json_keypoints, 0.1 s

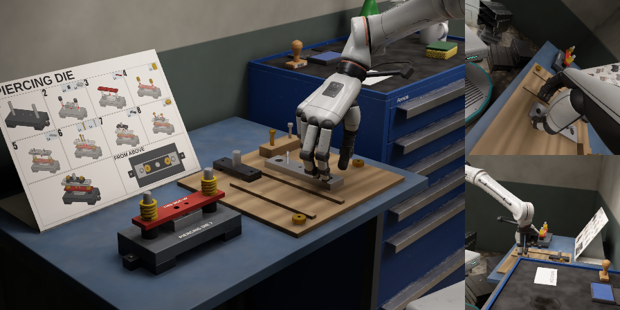R 520 82 58, 0 0 -100, -24 97 0, 53, tips 21 29 177, 34 103 178, 9 104 178, -14 57 94, -30 55 85. Base. Camera -554 966 645, 80 -47 -38, -51 -86 -1
{"arm": {"points": [519.9, 81.8, 177.6, 529.0, 46.3, 57.7, 511.5, 117.3, 57.6], "thumb": [21.5, 29.0, 177.0], "index": [33.8, 103.3, 178.1], "middle": [9.3, 103.6, 177.6], "ring": [-13.9, 56.6, 93.5], "little": [-30.1, 55.1, 84.5]}, "base": [0.0, 0.0, 0.000]}

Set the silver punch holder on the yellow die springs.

{"arm": {"points": [520.9, 80.1, 161.7, 529.5, 45.6, 41.5, 511.4, 116.2, 42.0], "thumb": [21.4, 29.8, 176.5], "index": [33.8, 102.9, 177.9], "middle": [9.3, 103.8, 177.6], "ring": [-14.0, 56.7, 93.2], "little": [-29.6, 55.2, 84.4]}, "base": [0.2, -0.2, 0.000]}
